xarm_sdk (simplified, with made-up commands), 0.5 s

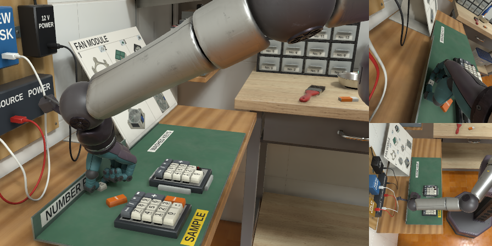R 590 236 8, 21 8 -97, 2 -100 -8, 7, tips 17 30 106, 18 59 108, 6 43 74, -10 40 66, -21 39 59. Base. Camera 106 791 398, 44 -83 -33, -88 -47 1
arm.set_servo_cartesian([590.3, 236.4, 7.9, -175.2, -11.9, 0.1])
arm.set_gripper_position(59)
arm.move_thumb(17.5, 29.6, 106.5)
arm.move_index(18.4, 59.1, 108.1)
arm.move_middle(6.4, 43.4, 74.2)
arm.move_ring(-9.7, 40.3, 65.8)
arm.move_little(-21.0, 39.3, 59.0)
base.move(0.0, 0.0, 0.0)

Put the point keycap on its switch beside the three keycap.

arm.set_servo_cartesian([565.2, 215.2, 45.4, -175.3, -11.9, 2.6])
arm.set_gripper_position(36)
arm.move_thumb(17.4, 31.3, 105.7)
arm.move_index(18.4, 57.1, 107.1)
arm.move_middle(6.5, 43.4, 69.9)
arm.move_ring(-9.6, 41.3, 62.6)
arm.move_little(-21.2, 39.4, 56.2)
